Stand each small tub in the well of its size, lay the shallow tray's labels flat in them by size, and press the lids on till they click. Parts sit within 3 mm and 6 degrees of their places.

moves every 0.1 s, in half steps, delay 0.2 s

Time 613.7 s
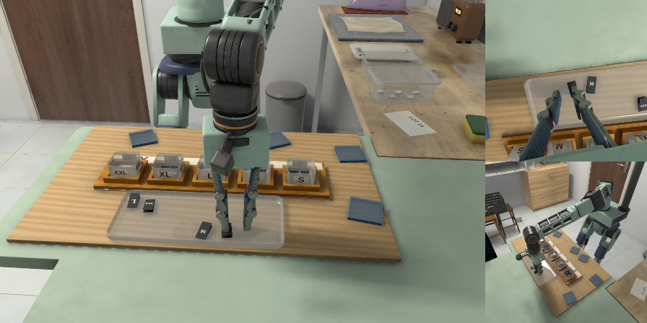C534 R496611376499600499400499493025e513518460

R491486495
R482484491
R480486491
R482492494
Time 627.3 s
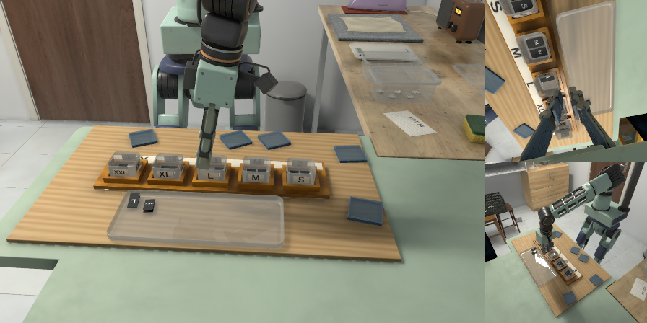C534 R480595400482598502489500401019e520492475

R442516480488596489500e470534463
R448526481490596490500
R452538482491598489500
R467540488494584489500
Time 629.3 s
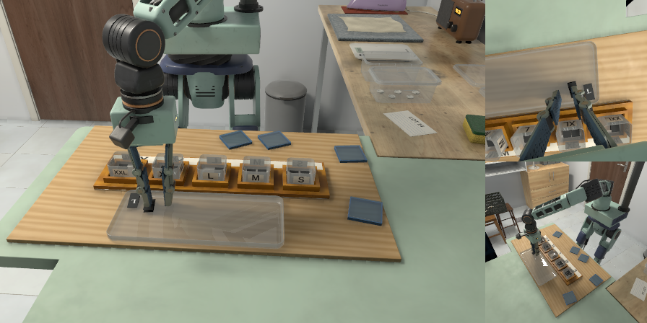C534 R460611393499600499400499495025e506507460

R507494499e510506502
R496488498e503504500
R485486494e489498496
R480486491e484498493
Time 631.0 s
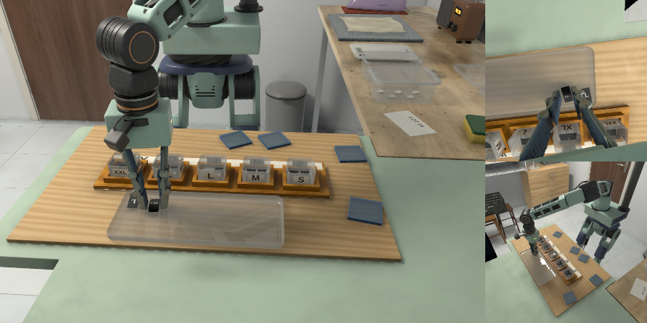C534 R458612391500600500400500493025e504509458

R500500500500500500484
hold
hold
hold
hold
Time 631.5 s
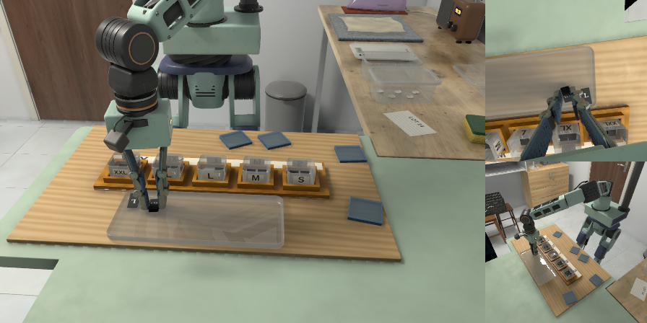C534 R458612391500600499400500493016e504509458

hold
R500494500
R500480500
R500468500499482498500
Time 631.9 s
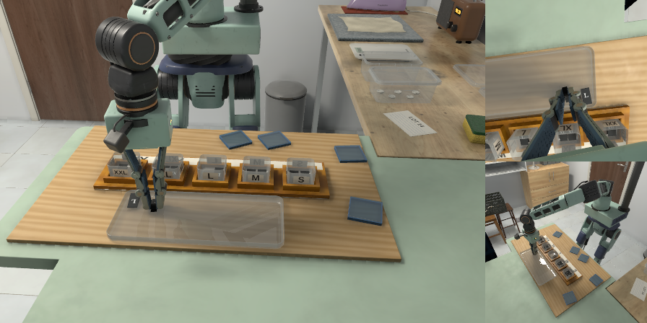C534 R458612391500600500400500493011e504509458

R498464501499452496496
R497462505498426491508
R493458511495412488500e465454505
R486458517493406488500e462452508
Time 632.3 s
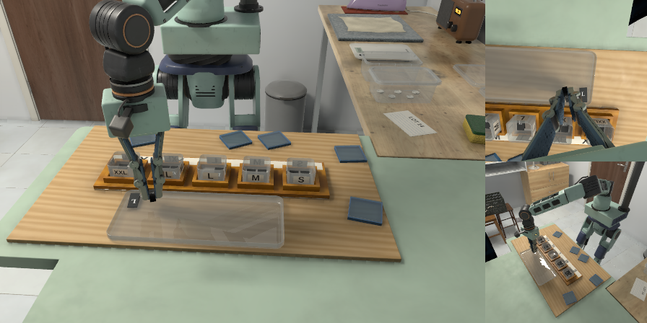C534 R457604391503600499408502462010e501502460

R482466522493404488500e456452510
R478472526488404489500e452452511
R474480532485404489500e450456512
R472486536484406490500e448460512
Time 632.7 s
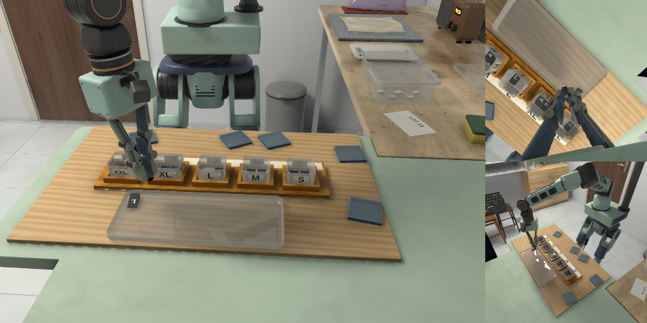C534 R454597395512599498449504414011e495494461

R471492537483404488500e444464510
R469496535480404491500e442470508
R469500535477404491500e442474511
R471502537475408492500
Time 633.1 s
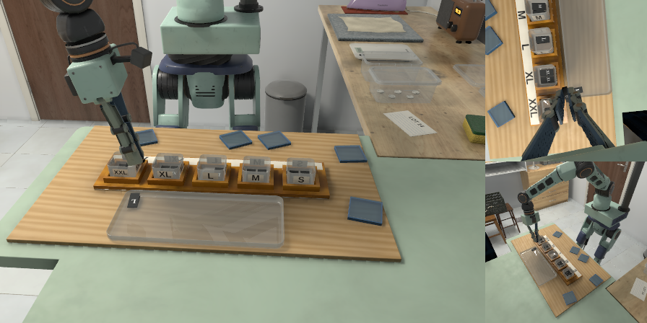C534 R447594404522597497527491404011e480483464

R471502537474406490500
R469506535471406490500
R471510534468408490500
R477514529471420493500e451498507
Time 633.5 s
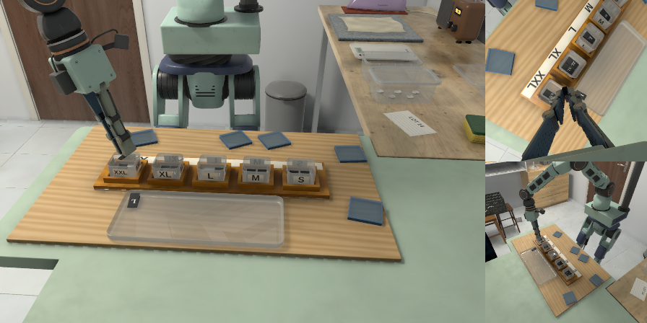C534 R441595411531595497580472447011e467478467

R486514517478444495500
R495512507487468497500
R498508501494486499500
R500502500
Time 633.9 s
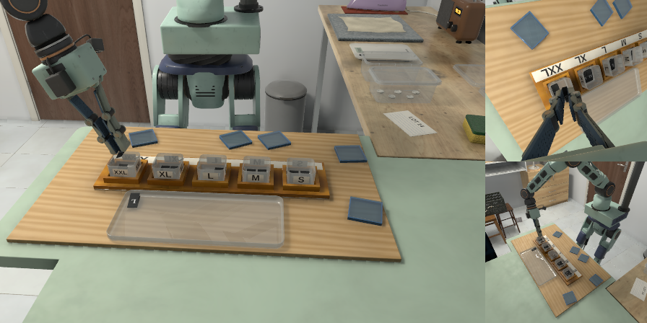C534 R437598416537593497592463492011e458478468

R501500502500500500500
hold
hold
R507518499
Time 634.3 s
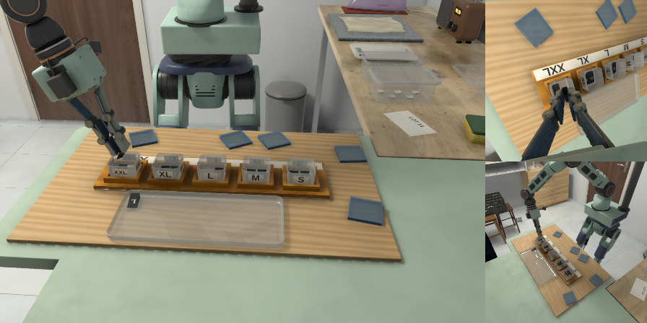C534 R437598416537593497593463493011e458478468

R514534499
R513534500
R507520499
R503508500
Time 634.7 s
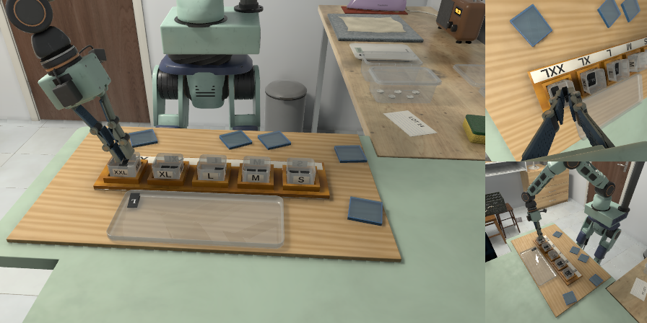C534 R439604416537593497593463493011e458481466

hold
hold
R500500500500500500510
R500500500500500500508
hold
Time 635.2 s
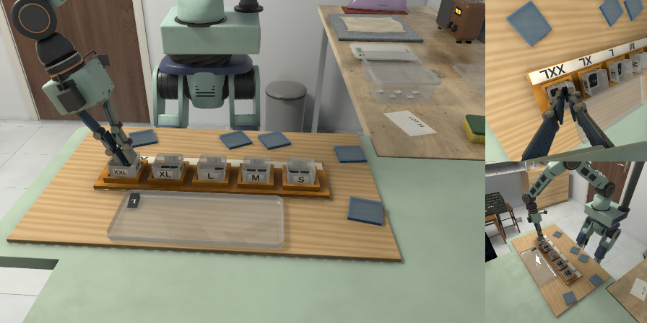C534 R440605416537593497593463493011e458481466

hold
R500498500
R490476500
R485454497501500502500
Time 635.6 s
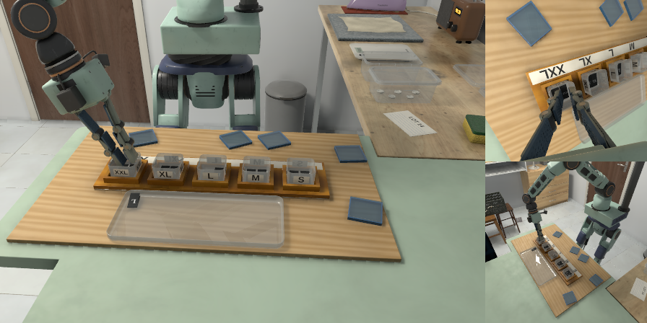C534 R440605416537593497593463493018e458481466

R501456476500498510500
R528476452501494520500
R545492432500492528500e577508486
R547504425501492533500e586522479
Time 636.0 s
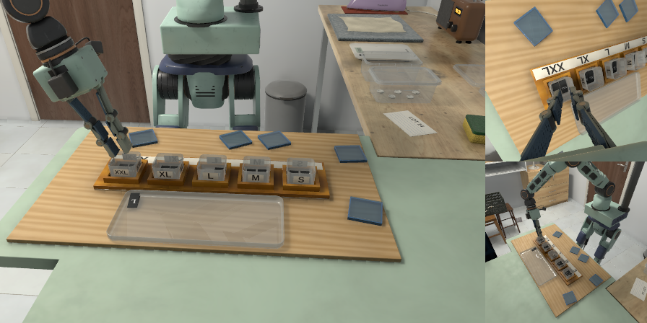C534 R438597414534594497594465494019e460478468

R547524428501492533500e582540474
R539544440501492530500
R524546463502494524500
R509536485500496516500
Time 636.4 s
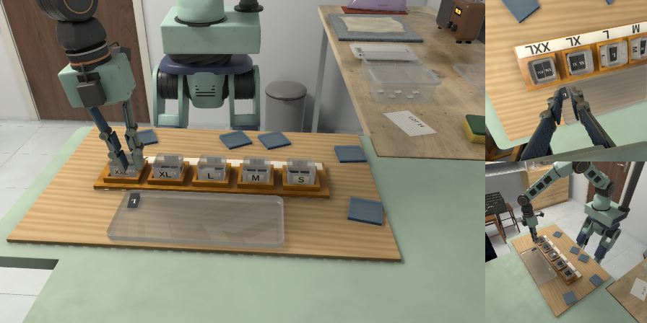C534 R449600397510599499599490500019e480486462

R500520497498498507500
R500508500
hold
hold
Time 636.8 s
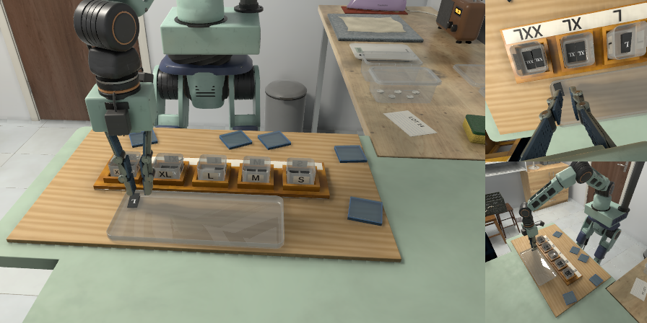C534 R451606394500600500600500503019e485490461

R500516500500500500506
R499530498
R499528498
R500516500
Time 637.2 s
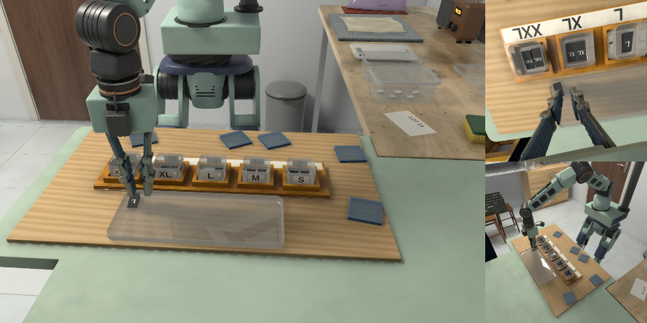C534 R452609394500600500600500503023e484491460

R507506499
R515504496
R518504493
R518502493
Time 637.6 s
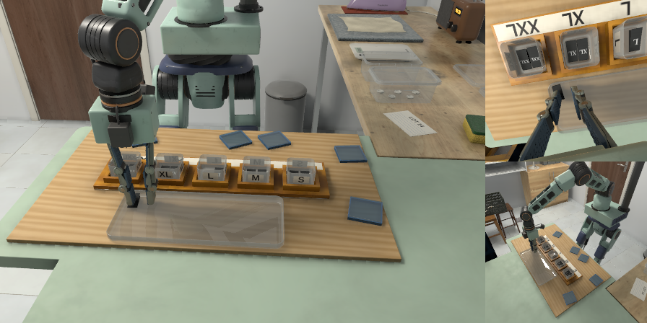C534 R452611393500600499600500503025e485493459

R516502494500500500500
R515502493
R509498495
R502492499
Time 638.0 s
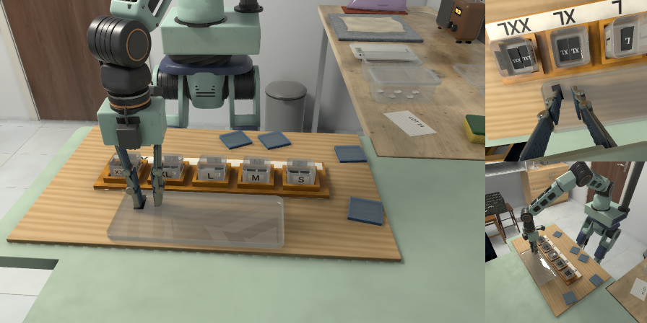C534 R455611392500600499600500503025e486493459

R491486505
R481484508
R476486509
R479490509
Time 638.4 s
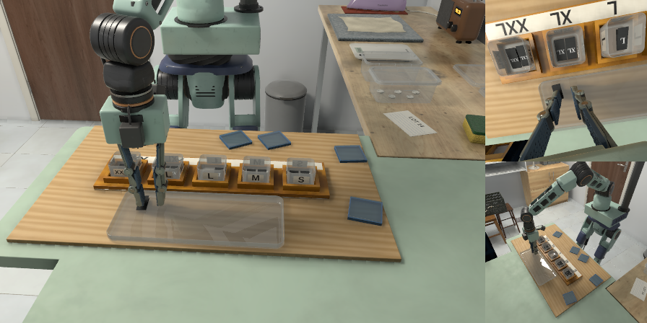C534 R455610392500600499600500503025e486491460

R488496505
hold
hold
hold
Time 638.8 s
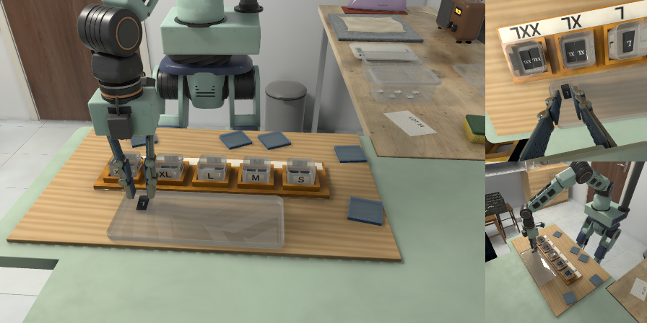C534 R452608394500600499600500503025e484490460

R501512502500504500500
R501522502500506500500
R501520502
R500512500
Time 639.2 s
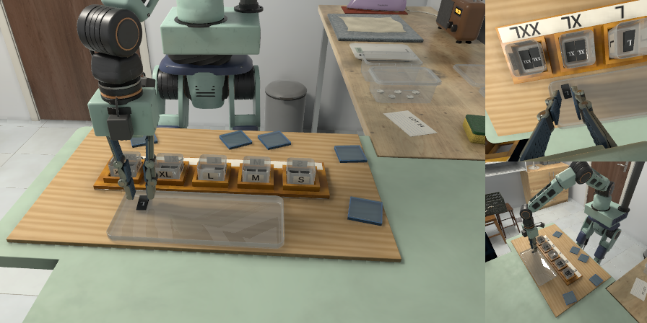C534 R452609394500600499600500502025e484491460

hold
hold
hold
R500500500500500500485
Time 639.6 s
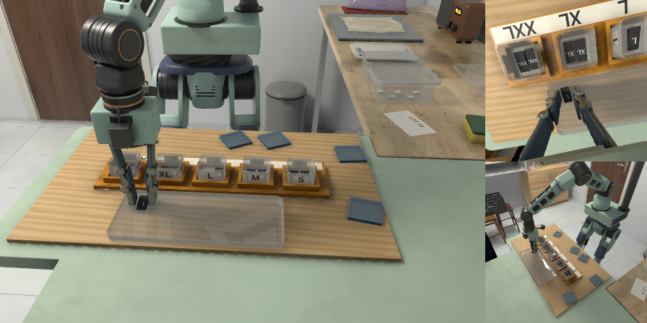C534 R452612394500600499600500500025e484492459

hold
hold
hold
hold
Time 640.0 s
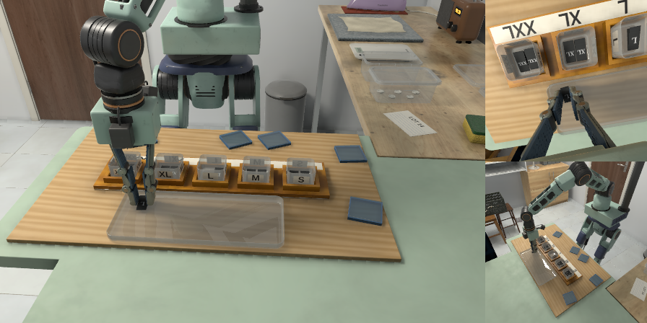C534 R452612394500600499600500500015e484492459

hold
R500498500
R500486500
R503470500500500503500e515488509
R512452505502502509500e536478519
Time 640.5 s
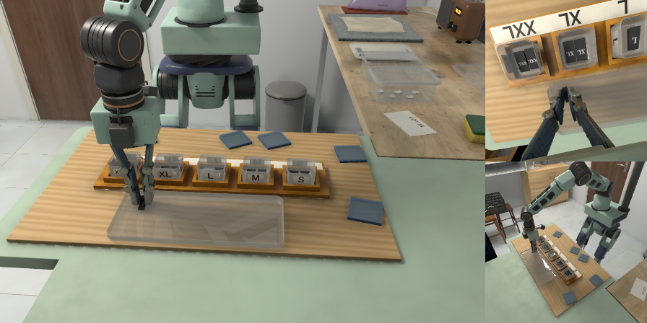C534 R452612394500600500600500500011e484492459

R527440514503504516500e557468531
R550446526502504522500e580468543
R570462538502504524500e596476551
R585478544502504524500e604488554
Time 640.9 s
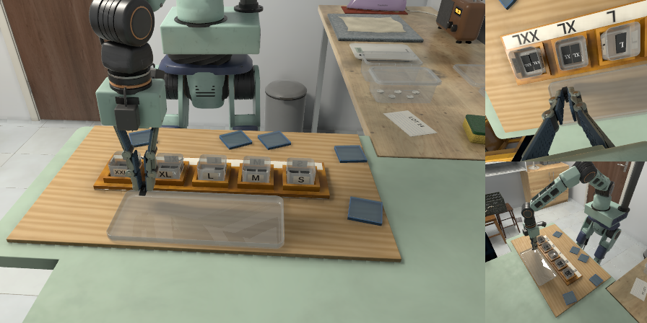C534 R455602395494600500600506499011e491487463

R588490544503504526500
R589500546503506526500
R582504544502506524500
R561508533502504519500
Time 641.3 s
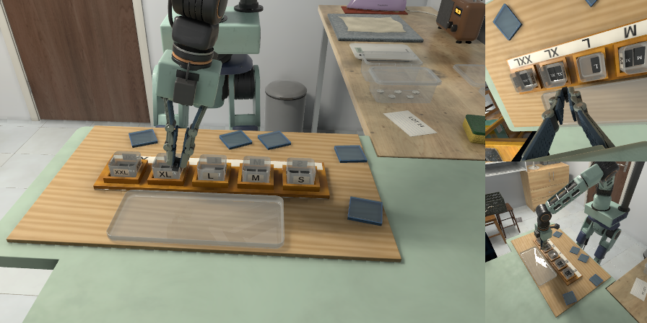C534 R474596405474597501596526495011e517485479

R539510520502502512500
R518508509
R505502503501500502500
hold
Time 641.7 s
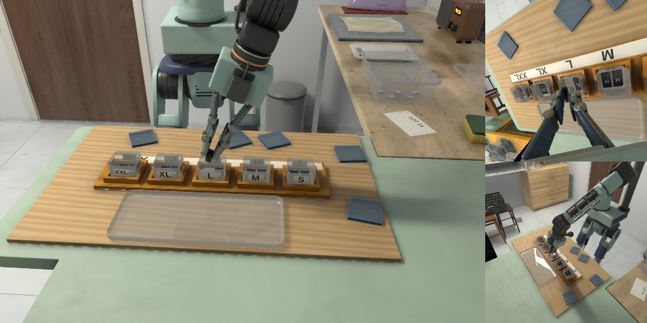C534 R486598412463593502593537493011e527488484

hold
R493518501
R487534503
R487534503
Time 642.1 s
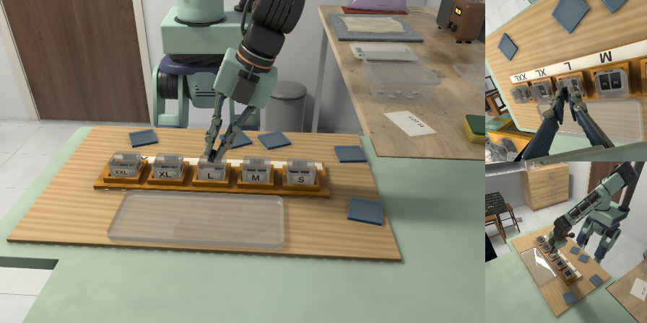C534 R486598412462593502592538493011e527489484

R493522501
R496510501
hold
hold
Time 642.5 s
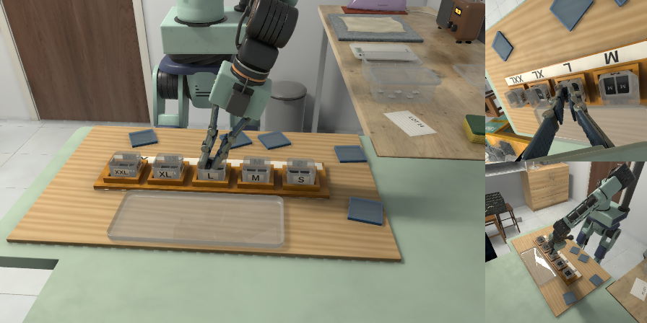C534 R484605412462593503592538493011e527492482

hold
R500500500500500500507
hold
hold
hold
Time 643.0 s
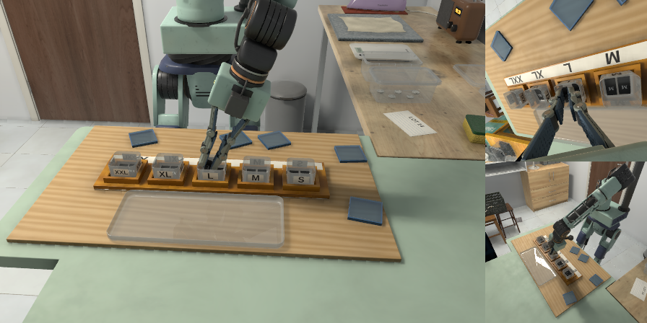C534 R484605412463593502592538493015e527492482

R507486499
R517462499e507486518
R517460499
R510478500
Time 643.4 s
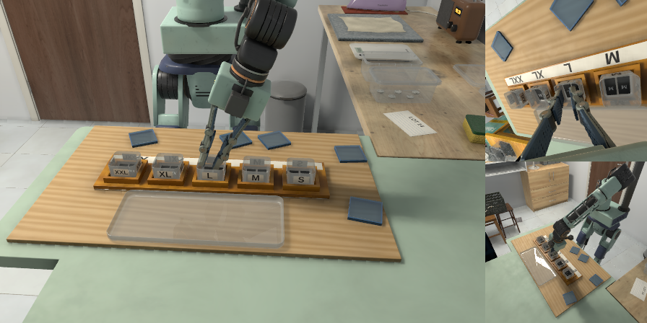C534 R485603412463593502592538493018e528490484

hold
hold
hold
R505484506495510497540
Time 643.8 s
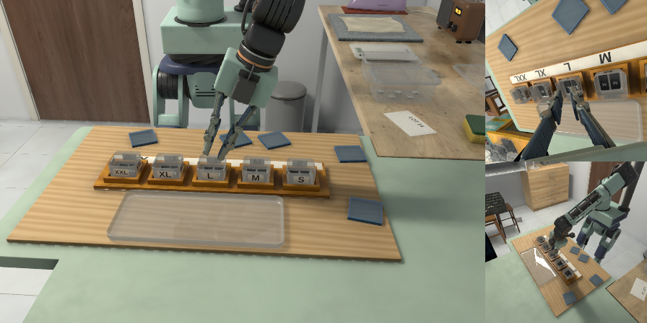C534 R486598412463593502592538493018e528489485

R514466517491520492540
R533460540488532489540
R552466561486542486540
R561478571485548484533
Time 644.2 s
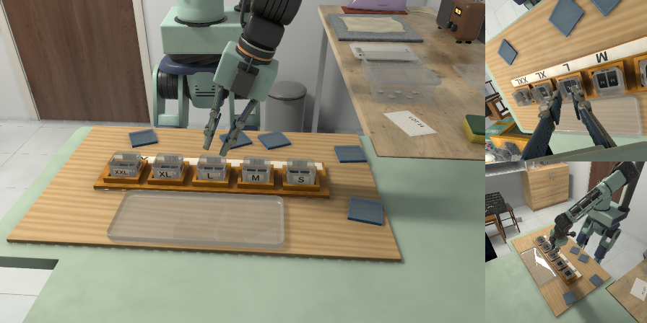C534 R488595414465594502593534485027e527485487

R562488576486548486500e516466570
R563498577490550485500e516474570
R565508576492550484500e511478564
R561520571492550484500e509482555
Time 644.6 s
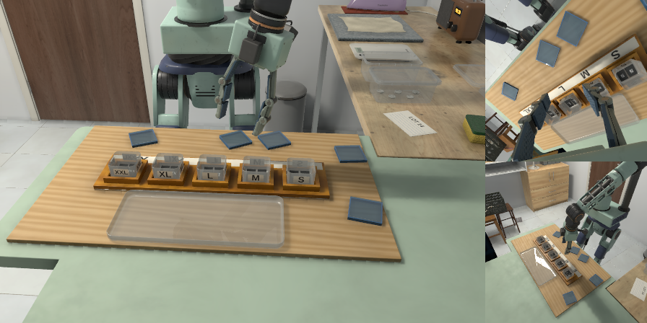C534 R500589429477597500585520451073e529476502

R556534568494548484500e509490542
R547556557496548483500e511504517
R536570540496546483500
R519564523497538487500
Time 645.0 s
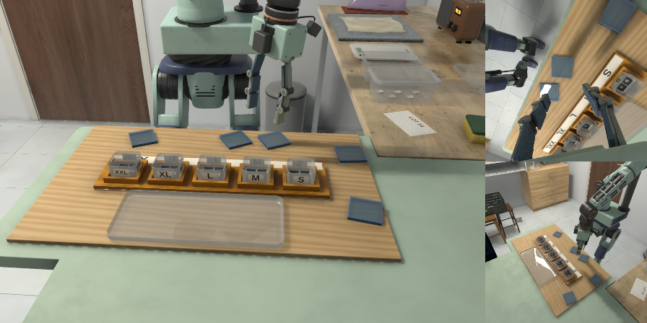C534 R513594445490599500562507422073e531472515

R506546508498526491500
R501524502
hold
R501500502502500499500
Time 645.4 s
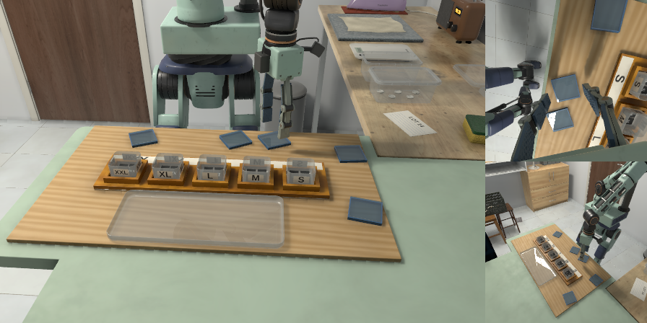C534 R518607451499600499538500408073e534475512

R500498500
hold
hold
hold
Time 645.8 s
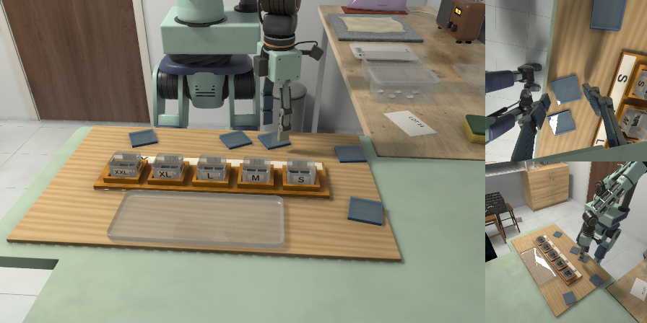C534 R518607451500600500537500407073e533475511

R500516500
R501530502
R500530500
R500518500
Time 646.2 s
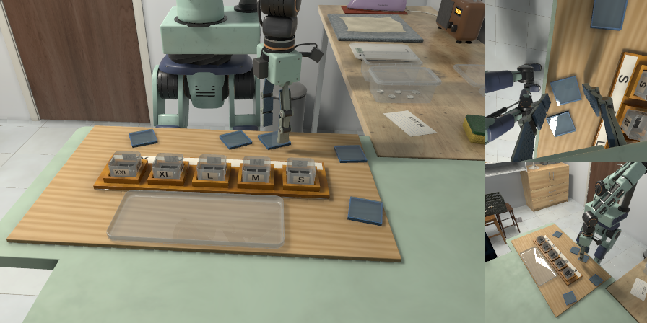C534 R518611451500600500537500407073e534477509

R500508500
hold
hold
hold
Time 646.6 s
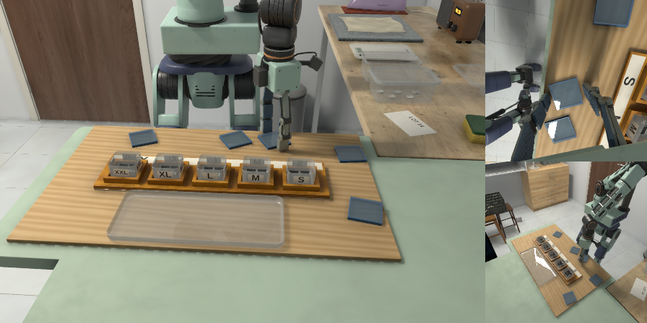C534 R518613451500600500537500407073e535478508

R500500500500500500474
hold
hold
hold
hold
